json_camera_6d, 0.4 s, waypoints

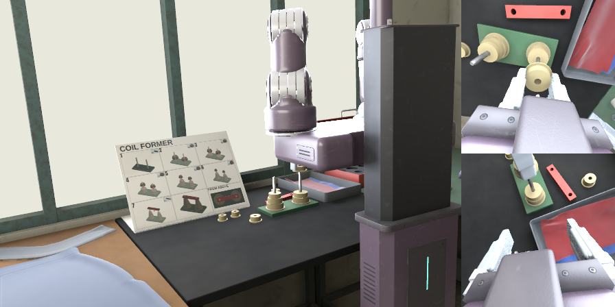R 375 21 1468, -59 80 -7, -30 -13 94, 93. L 241 42 1420, 6 98 19, 87 -14 46, 40. Base. Camera 460, -7 -98 -18
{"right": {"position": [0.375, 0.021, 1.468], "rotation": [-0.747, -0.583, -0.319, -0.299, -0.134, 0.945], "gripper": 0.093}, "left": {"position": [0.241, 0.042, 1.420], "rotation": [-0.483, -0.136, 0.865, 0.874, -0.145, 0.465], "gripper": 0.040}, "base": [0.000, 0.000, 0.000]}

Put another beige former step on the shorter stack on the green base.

{"right": {"position": [0.375, 0.021, 1.468], "rotation": [-0.747, -0.583, -0.319, -0.299, -0.134, 0.945], "gripper": 0.093}, "left": {"position": [0.241, 0.048, 1.421], "rotation": [-0.483, -0.136, 0.865, 0.874, -0.145, 0.465], "gripper": 0.030}, "base": [0.000, 0.000, 0.000]}
